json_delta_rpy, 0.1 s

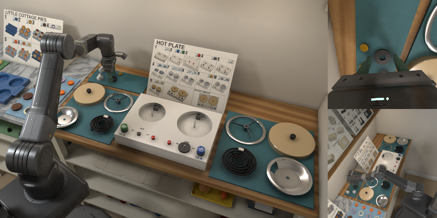R 701 274 31, 0 0 -100, -84 -55 0, 64. Base. Camera -101 -733 1019, 55 44 -71, 62 -79 -1

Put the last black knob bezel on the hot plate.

{"arm": {"position": {"x": 0.3, "y": 0.3, "z": -2.8}}}
